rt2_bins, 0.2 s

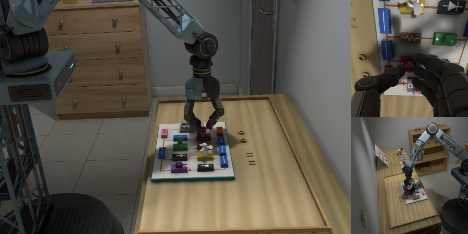R 664 -147 84, 0 0 -100, -100 6 0, 15, tips 0 -20 176, 30 17 178, 0 18 178, -30 17 178. Base. Camera 578 -1379 708, -1 90 -43, 100 -2 -6

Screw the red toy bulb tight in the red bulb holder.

0 128 128 127 128 128 128 241 128 129 128 128 126 128 128 128 128 128 126 128 128 128 128
